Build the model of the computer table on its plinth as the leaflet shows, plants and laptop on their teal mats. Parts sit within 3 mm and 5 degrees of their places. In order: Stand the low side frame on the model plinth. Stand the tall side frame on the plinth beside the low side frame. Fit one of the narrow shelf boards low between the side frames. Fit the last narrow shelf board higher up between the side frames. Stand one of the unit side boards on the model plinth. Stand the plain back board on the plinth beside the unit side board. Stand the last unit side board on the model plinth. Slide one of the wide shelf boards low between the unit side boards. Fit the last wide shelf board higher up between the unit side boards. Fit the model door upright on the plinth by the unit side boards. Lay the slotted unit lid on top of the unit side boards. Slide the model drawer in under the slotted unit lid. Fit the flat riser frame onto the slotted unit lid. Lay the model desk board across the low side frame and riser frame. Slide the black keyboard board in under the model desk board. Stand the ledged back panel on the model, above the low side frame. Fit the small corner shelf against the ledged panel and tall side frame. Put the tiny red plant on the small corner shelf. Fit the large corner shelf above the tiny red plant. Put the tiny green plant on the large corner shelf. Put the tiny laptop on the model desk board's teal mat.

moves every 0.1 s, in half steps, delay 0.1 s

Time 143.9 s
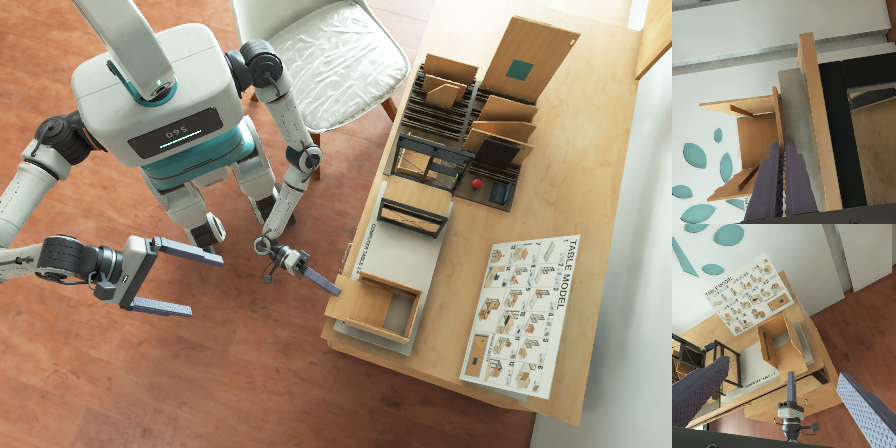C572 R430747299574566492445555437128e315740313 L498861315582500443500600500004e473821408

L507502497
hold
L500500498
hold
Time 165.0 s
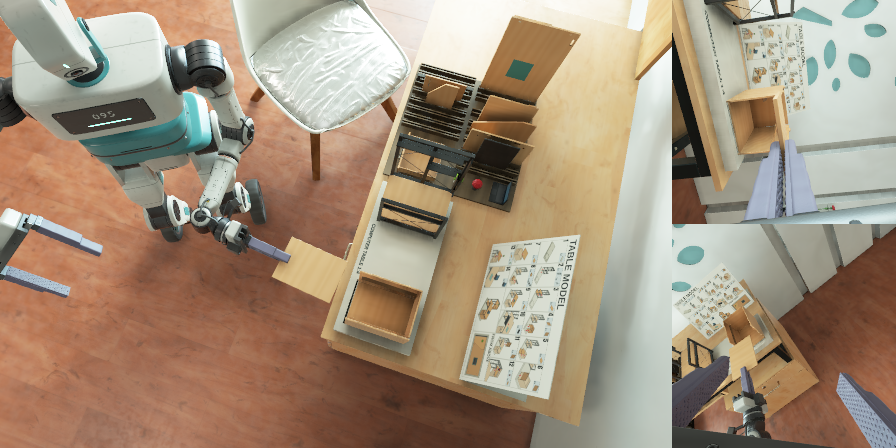C572 R367747307571566476432555451128e258740346 L464831332591503460504400500004e422828431

L507524469501490496500
L504512484
L501504496
hold
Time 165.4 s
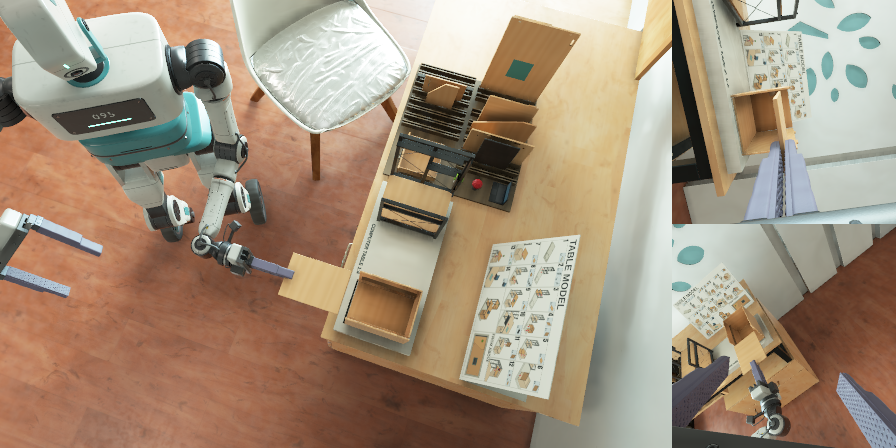C572 R367747307571566476432555451128e258740346 L465837324595500468500400500004e419827418

hold
L502500499
L507502497
L513502497500500498500
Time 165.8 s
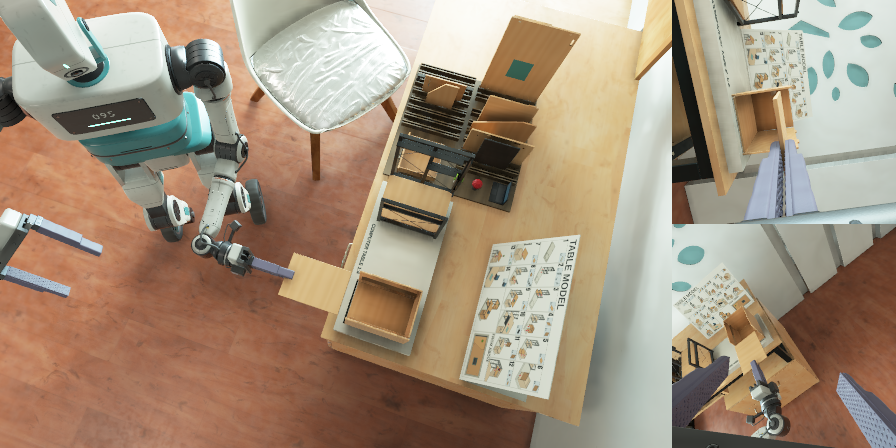C572 R367747307571566476432555451128e258740346 L466837324594500467500400500004e419827418

L515502495
L518502494
L522504493
L527504490
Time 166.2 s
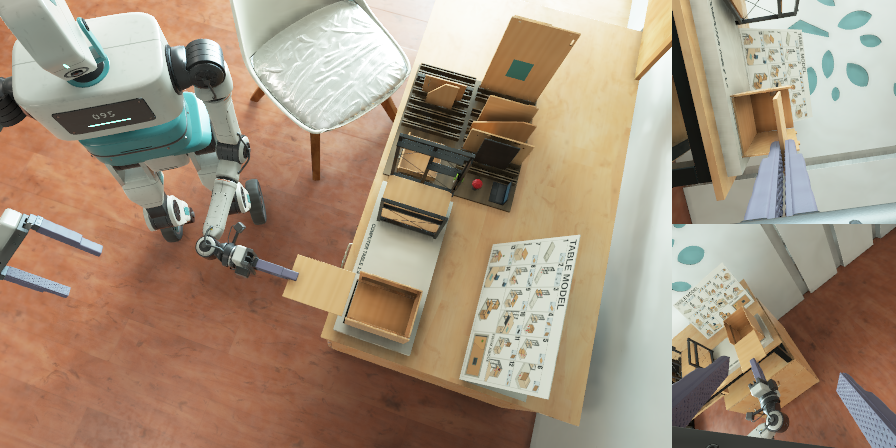C572 R367747307571566476432555451128e258740346 L469838323594500467500400500004e420827418

L531502489
L540500487
L549502483
L560502479
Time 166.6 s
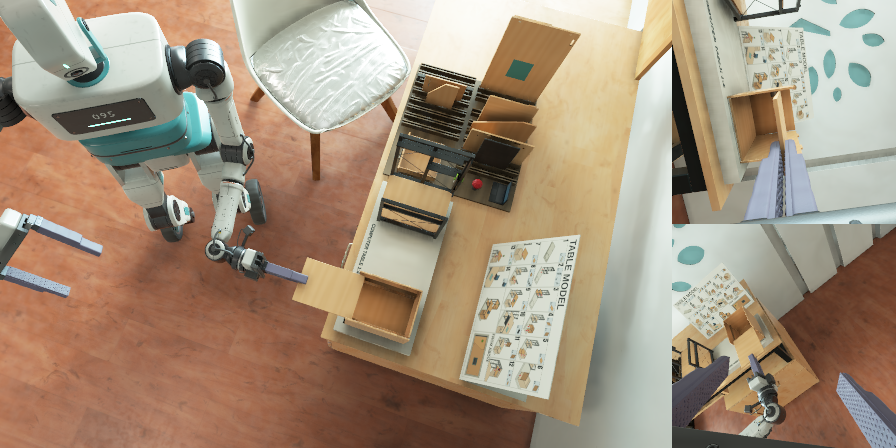C572 R367747307571566476432555451128e258740346 L476838320594500467500400500004e424826415

L565502476
L567504476
L567504476
L567502476
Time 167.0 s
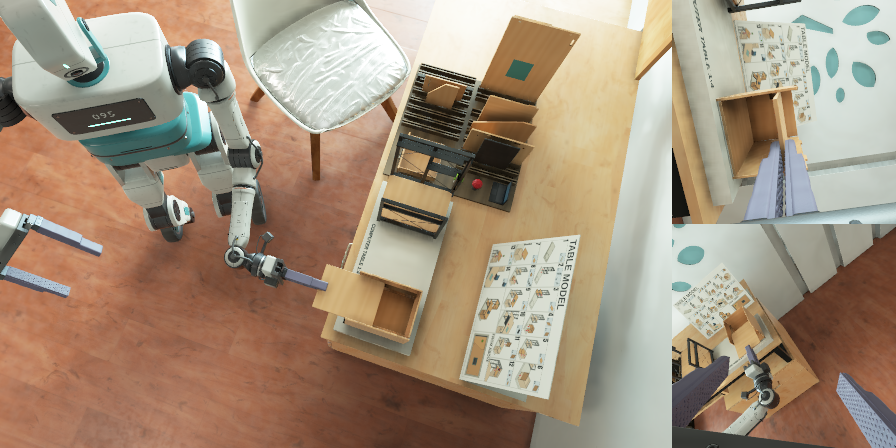C572 R367747307571566476432555451128e258740346 L490839315594499467499400500004e431824411

L565502478
L558502481
L549504483
L540504487
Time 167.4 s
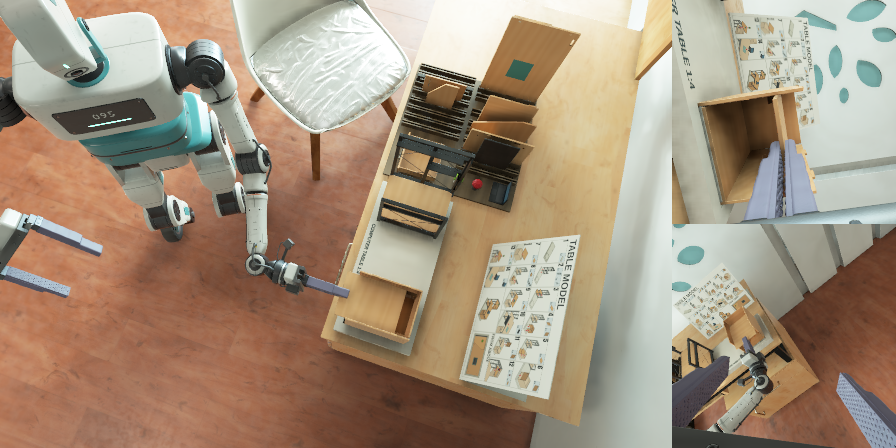C572 R367747307571566476432555451128e258740346 L503840311594499467499400500004e437820405

L527502490
L513502495
L507502497
L502502499
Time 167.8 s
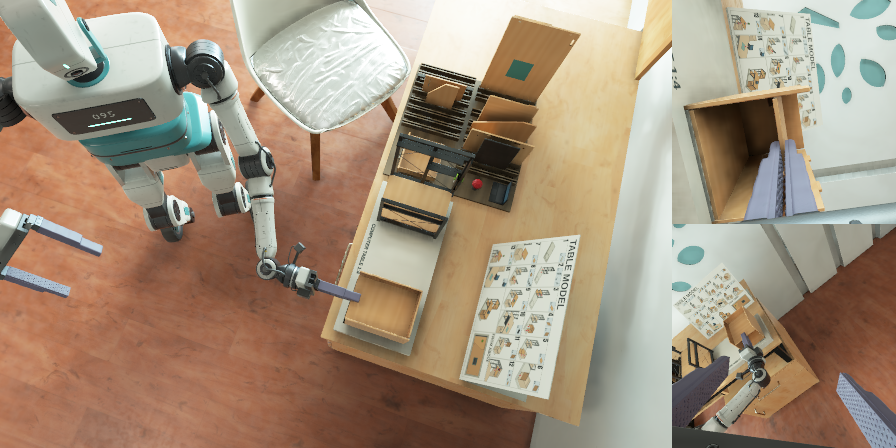C572 R367747307571566476432555451128e258740346 L511841308594500467500400500004e439817401

hold
hold
L498500500502500500510
hold
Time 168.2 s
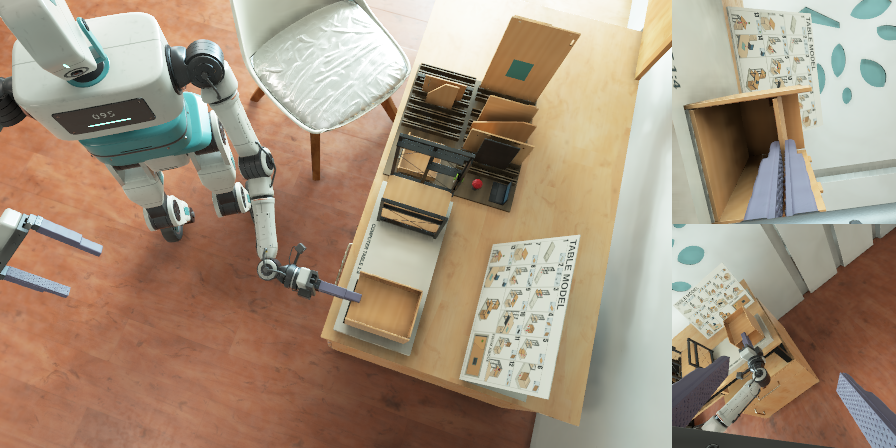C572 R367747307571566476432555451128e258740346 L512841308594500467500400500004e440817401

hold
hold
hold
hold
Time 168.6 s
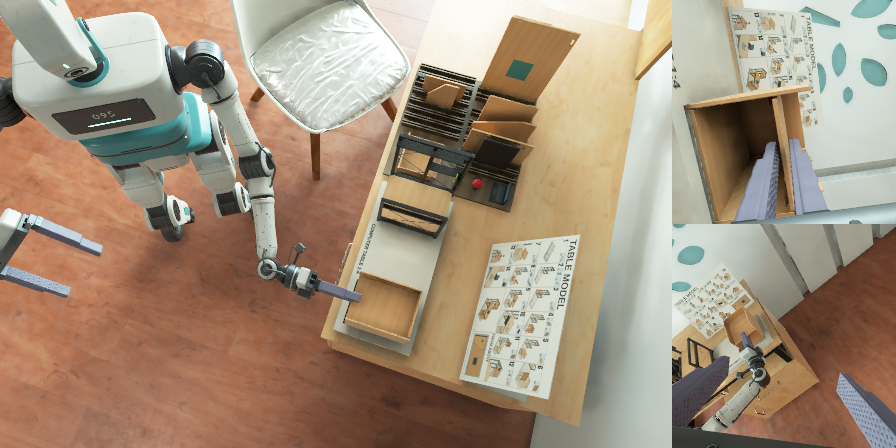C572 R367747307571566476432555451128e258740346 L512841308594500467500400499014e439817401

L493500503
L482500508
L464502514
L448502523500500502500
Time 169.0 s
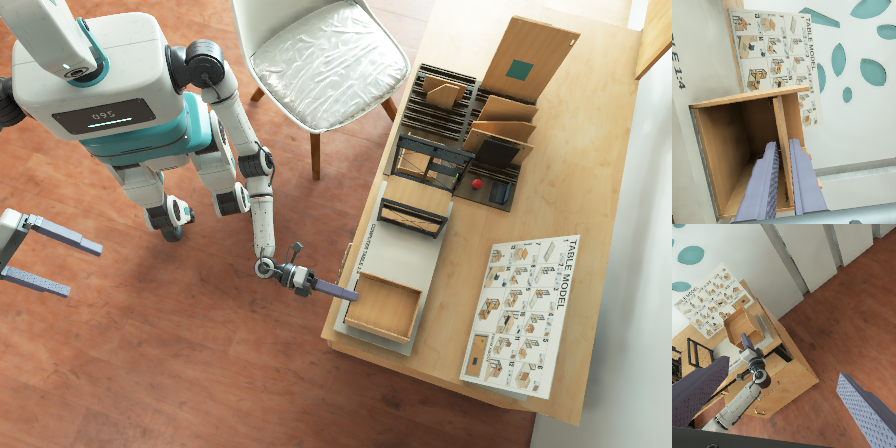C572 R367747307571566476432555451128e258740346 L509841309594500467500400499014e439818402

L450500540497500505505
L468500558493500513500
L492504578489500522500
L515506594485500531500
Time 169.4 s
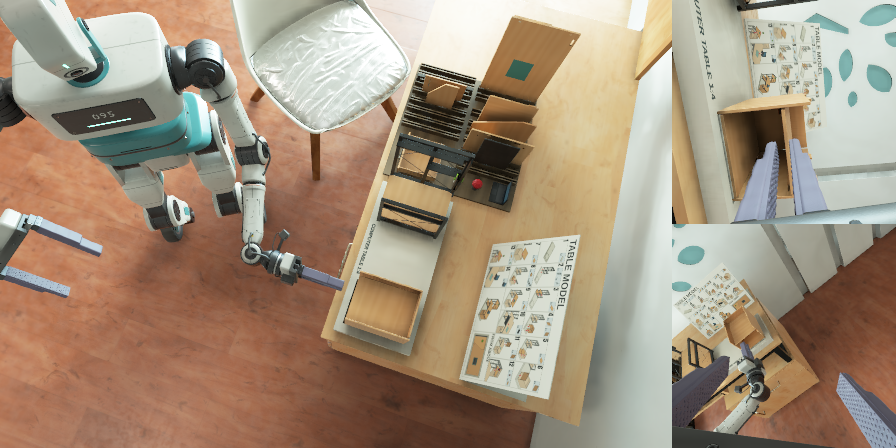C572 R367747307571566476432555451128e258741346 L500841317594505467506400502014e435824413

L529504603482500535500
L534502609479500536500e522498618
L534500609479500538500
L533498606481500539500
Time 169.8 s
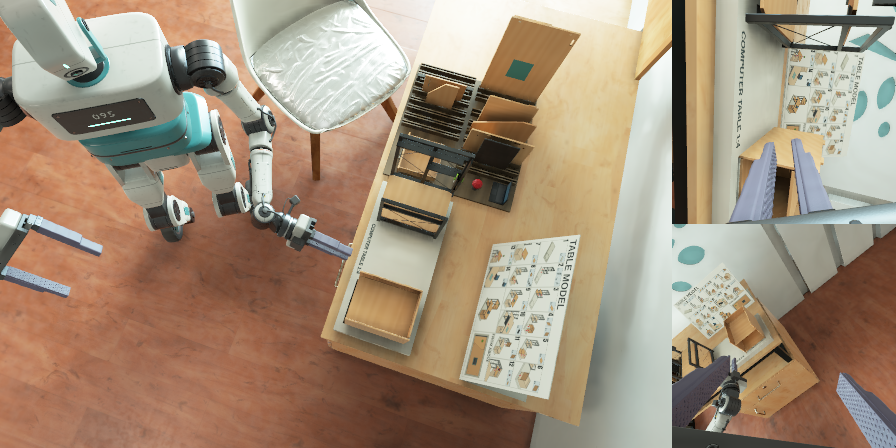C572 R367747307571566476432555451128e258741346 L506843343589528463536408516019e438826439

L532490602481498539500
L531478596478496540500
L533466590477496544500e533450590
L532456583477494546500e539442581
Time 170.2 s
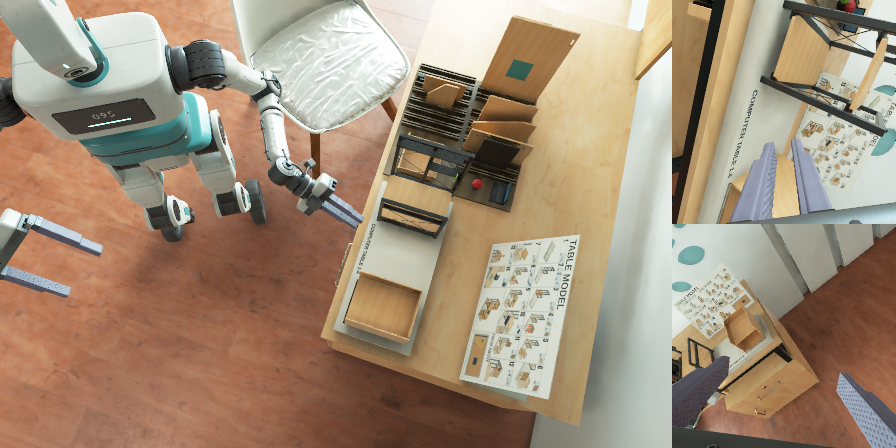C572 R367747307571566476432555451128e258741346 L513839365577548458561427530019e442819463

L528452576477492546500
L527452572477492544500
L521456558481494537500
L515466540487496528500
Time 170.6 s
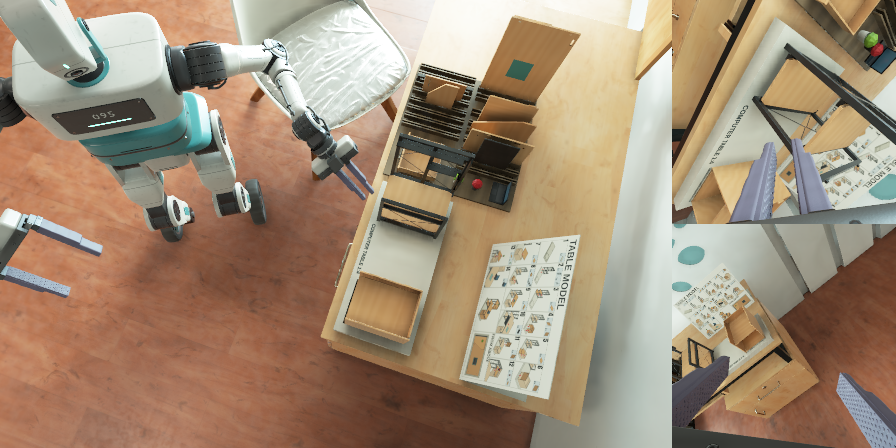C572 R367747307571566476432555451128e258741346 L519828382560563452579458544019e449806480

L511482525492498517500
hold
hold
hold
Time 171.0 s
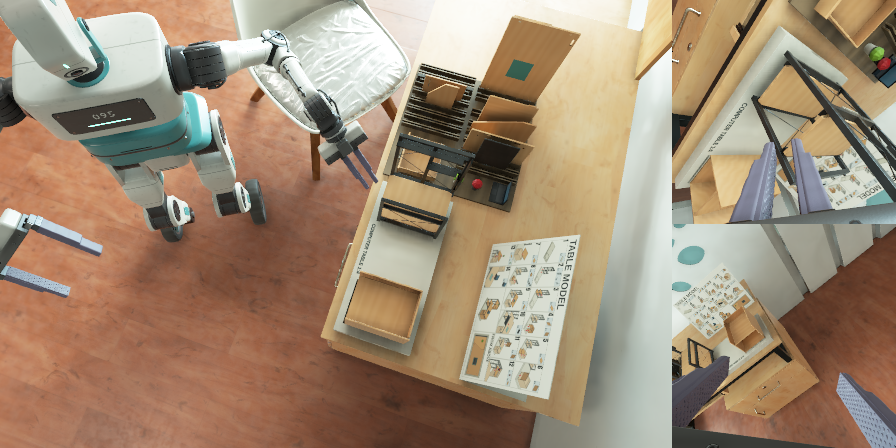C572 R367747307571566476432555451128e258741346 L521825387554567449583469546019e450801485

L500500500
B500500501
B500500508
B500500521
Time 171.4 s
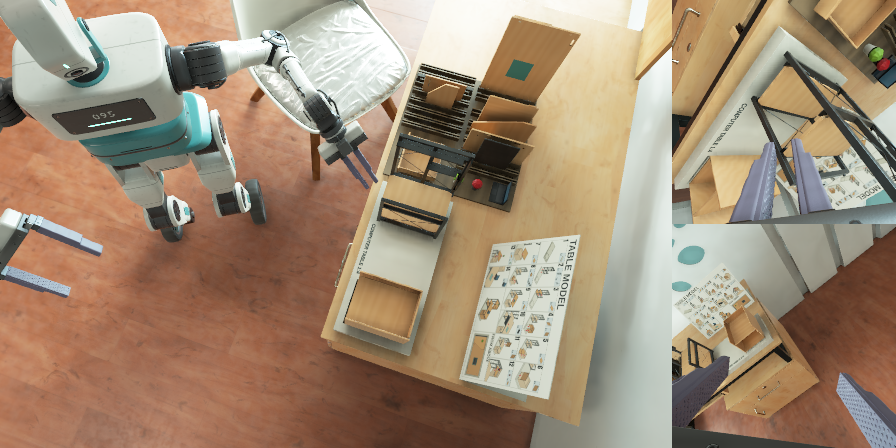C572 R367747307571566476432555451128e258741346 L521825387554567449583468547019e450801485

R502500500 L500500502 B500500535
B500500548
R502500500 L501500502500498500500 B500500558
R502500500 B500500565
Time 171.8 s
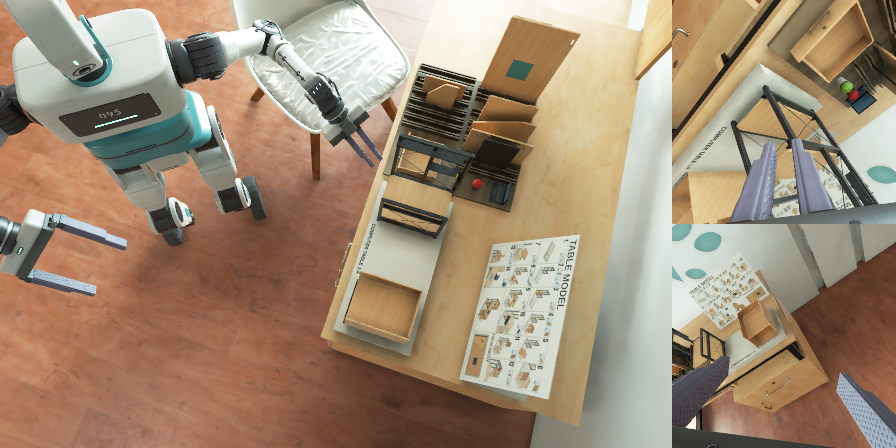C572 R383747310573566485439555443128e268741337 L526825408560567456576468557019e445801494

R502500500 B500500569
L500502502 B500500570
B500500568
L500500500 B500500562
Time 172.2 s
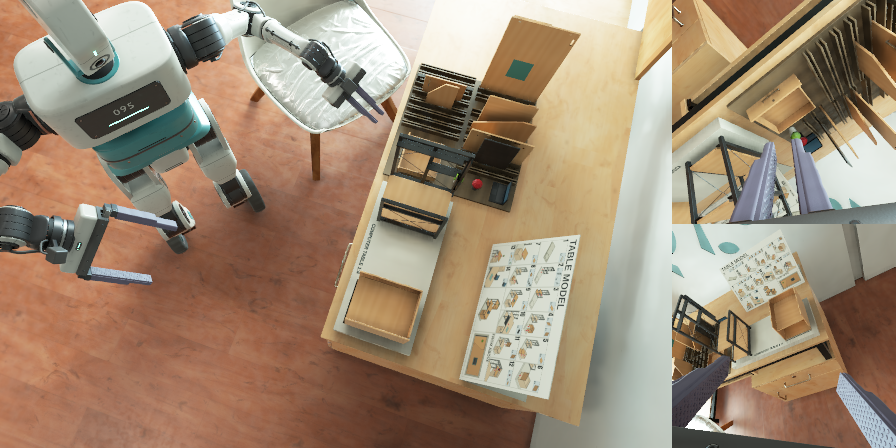C572 R409747318575566501452555431128e291740320 L528825445568567470562468572019e430801511

B500500553
B500500542
L500500498 B500500529
R498500500 B500500515
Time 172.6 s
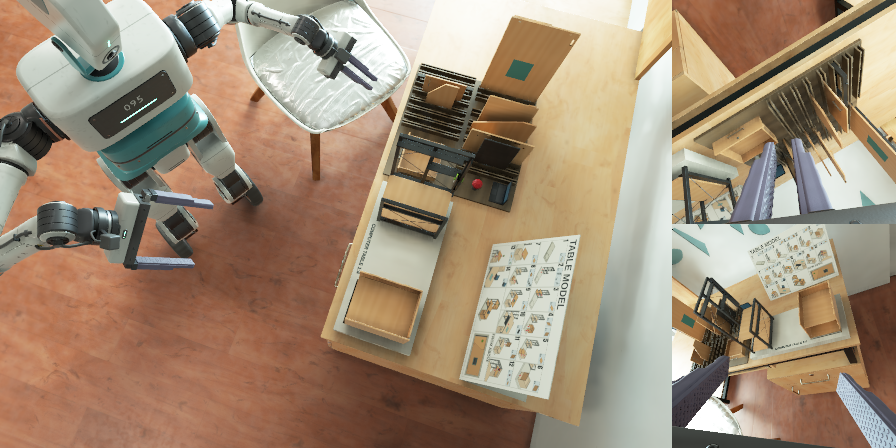C572 R427747328574566512463555425128e311740311 L524825471572567481550468581019e416801522

R497500497 L501500496 B505500506
B517500507
B533500513
B546501520
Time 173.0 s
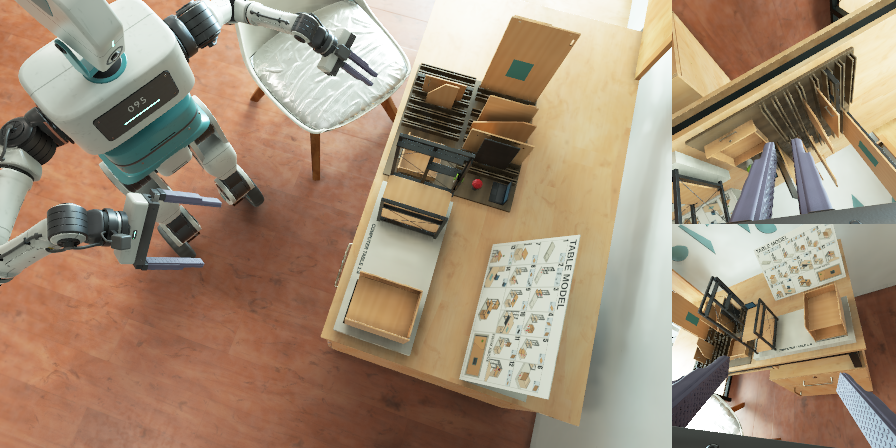C572 R432747326574566514466555423128e317741307 L526824472573566483547468582019e416802522

B552501523
L500500502 B551501523
B543501520
L500500500 B531501514
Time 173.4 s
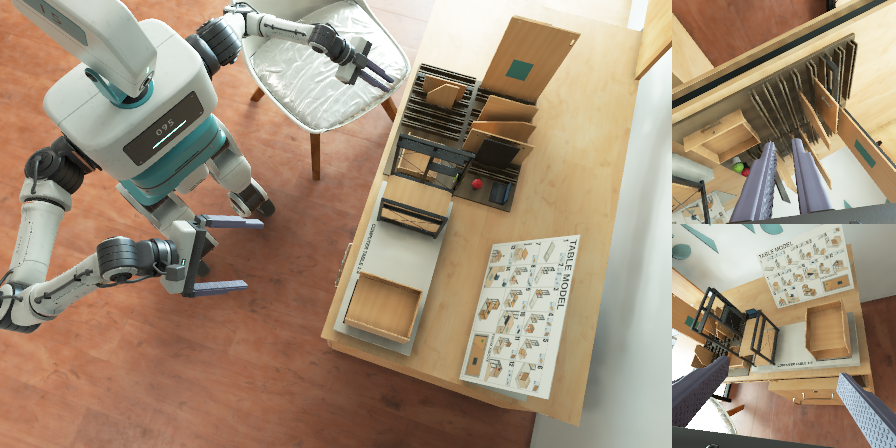C572 R455747314572566520471555421128e340741289 L539825467574567489542468585019e424802510

B515500507
L498498501
hold
L498498501500502500500
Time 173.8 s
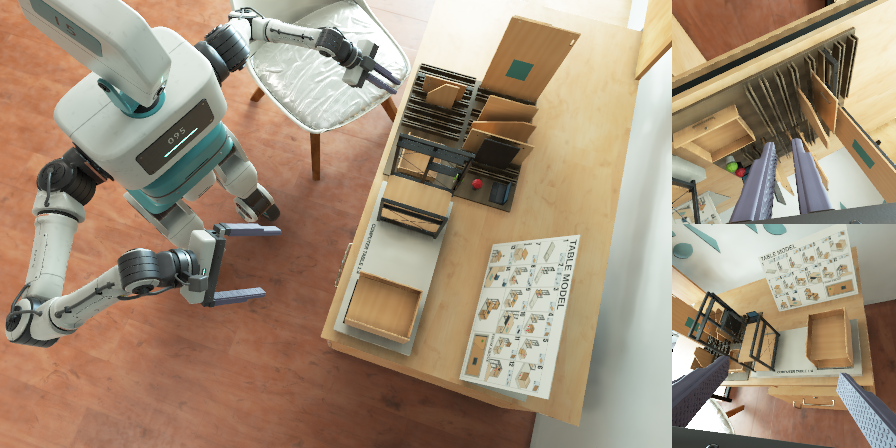C572 R461747312572566521473555421128e350741282 L542825466574567490540468586019e428802505

hold
hold
hold
L516498510501498506500
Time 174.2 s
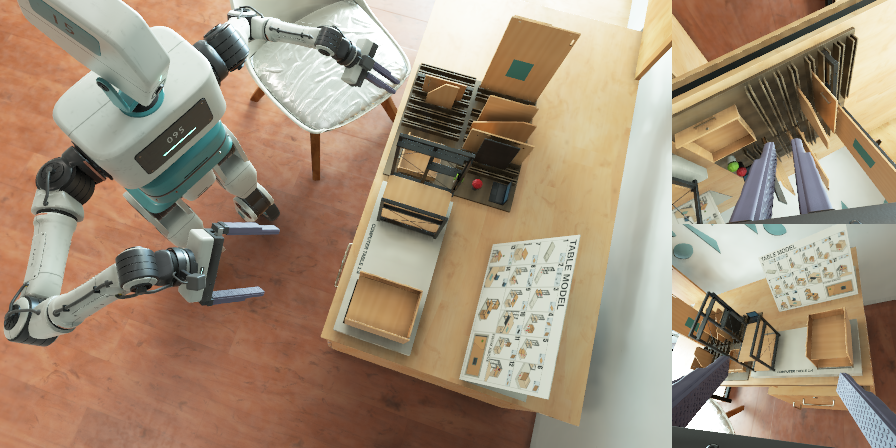C572 R461747312572566521473555421128e350741282 L542825466574567490541468586019e428801506

L536500521499494514500
L559504530495490519500
L579508539492488525500
L592514544488488526500
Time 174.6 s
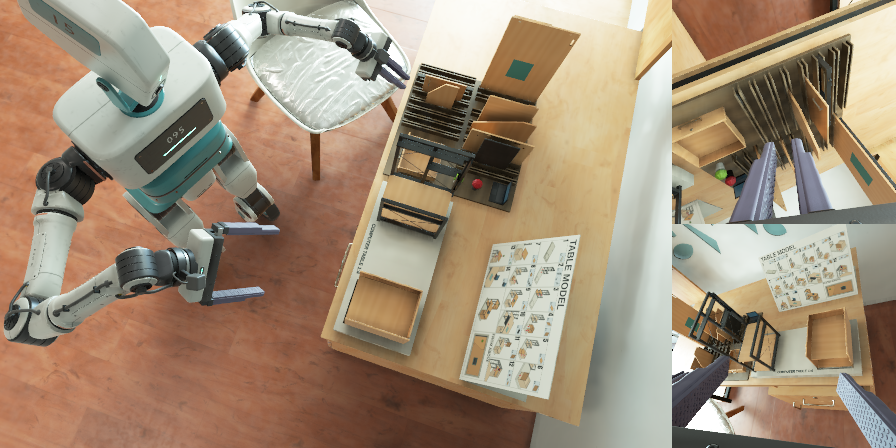C572 R461747312572566521473555421128e350741282 L552825471566575492540475588019e439799507

L599524543484490523500
L595530541485490521500
L588528537485490519500
L567520528487492513500
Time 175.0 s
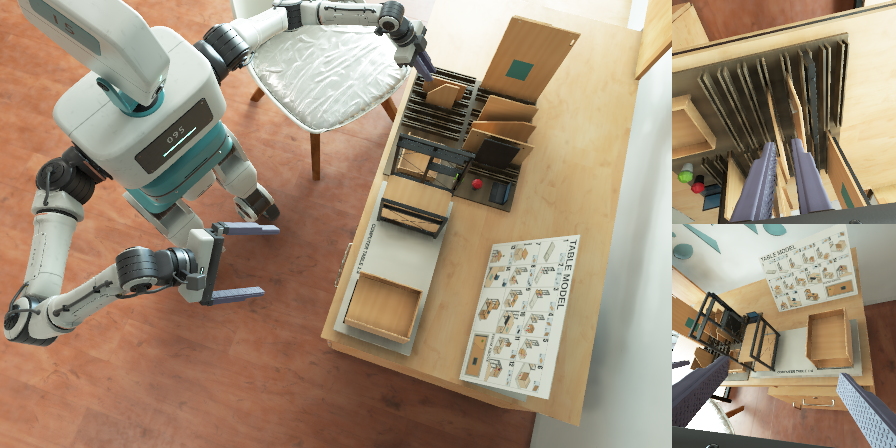C572 R461747312572566521473555421128e350741282 L573831480552585487536493593019e463789505

L545512521492496508500
L522508511497498503500
hold
hold
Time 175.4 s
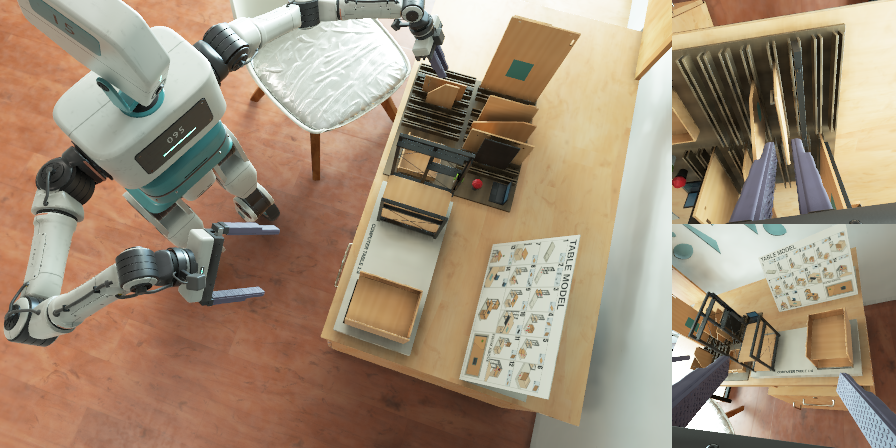C572 R461747312572566521473555421128e350741282 L581833484547587483533500594019e475782501

hold
hold
hold
L507514497
L515526495
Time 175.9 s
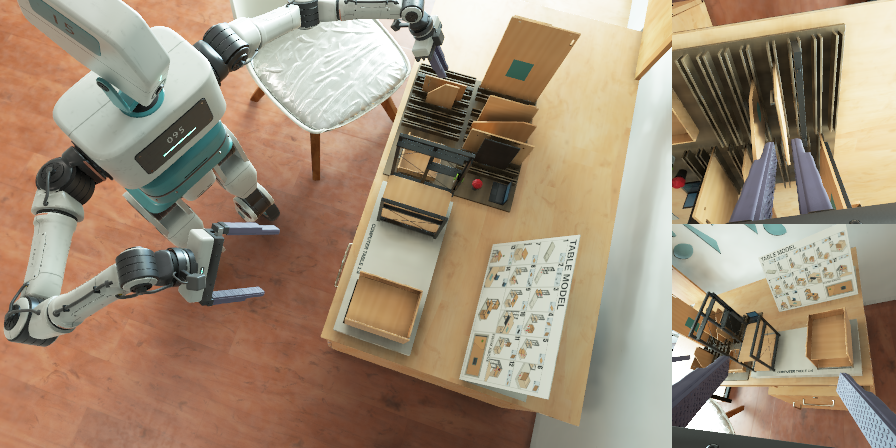C572 R461747312572566521473555421128e350741282 L581833484547587484533500594019e475782501

L520532494
L518532494
L513526495
L509516498
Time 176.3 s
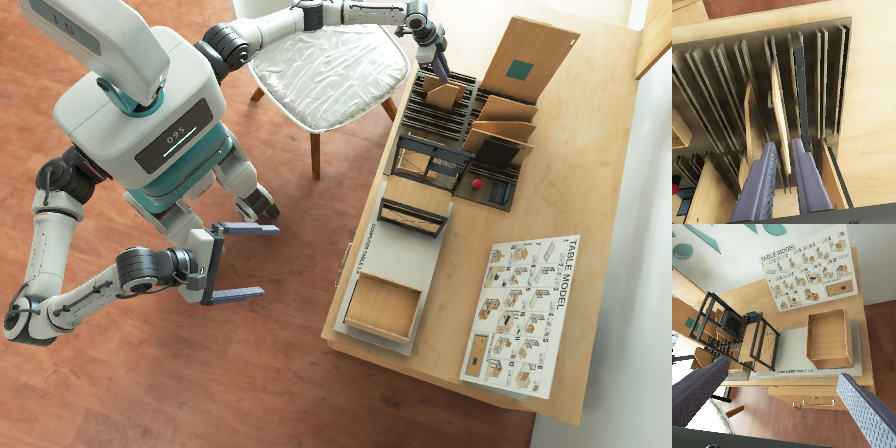C572 R461747312572566521473555421128e350741282 L585840483547587484533500594019e478783498

hold
hold
L500500500500500498481
hold
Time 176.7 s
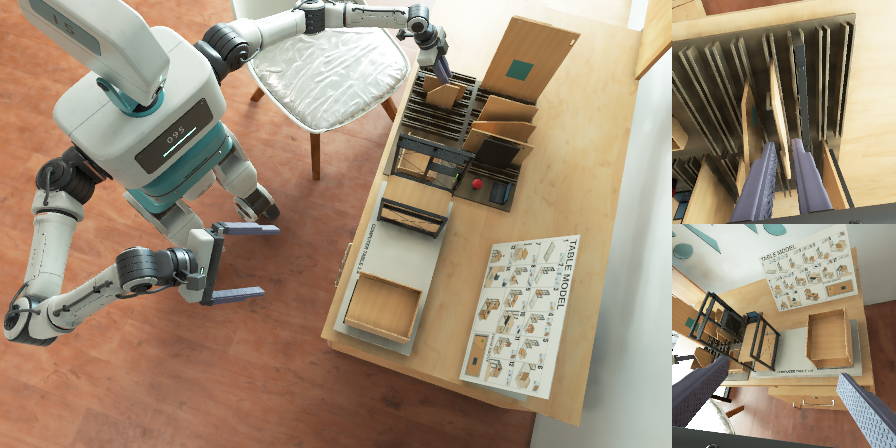C572 R461747312572566521473555421128e350741282 L586842483547587484533500594019e479783497

L500500500
hold
hold
hold
